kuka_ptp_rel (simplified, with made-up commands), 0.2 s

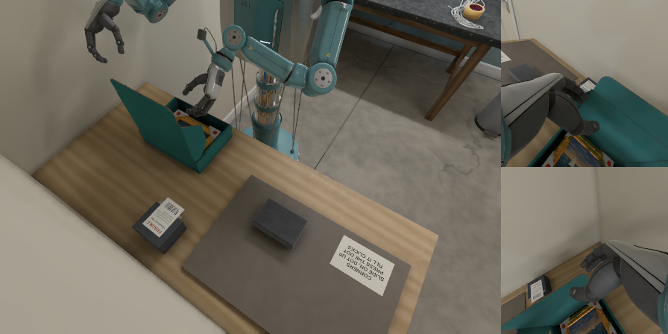R joints 53 27 -20 105 34 -98 98, 578 -201 413, 38 66 -64, 66 -68 -31, 48, tips 15 16 124, 21 78 125, 4 79 125. L joints 50 19 -59 112 7 -90 139, 533 24 308, 54 -64 -54, -62 -74 25, 50, tips 14 -14 124, 21 -79 125, 4 -79 125. Torso joints 467. Base. Camera 939 522 922, -43 -30 -85, -55 84 -1

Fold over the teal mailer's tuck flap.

R: PTP_REL {A1 2.95, A2 -0.27, A3 -3.33, A4 -3.85, A5 2.03, A6 5.00, A7 -10.99}
R: GRIP(48.9)
L: PTP_REL {A1 0.33, A2 0.91, A3 -5.98, A4 -0.15, A5 -5.64, A6 4.57, A7 -5.21}
L: GRIP(50.1)
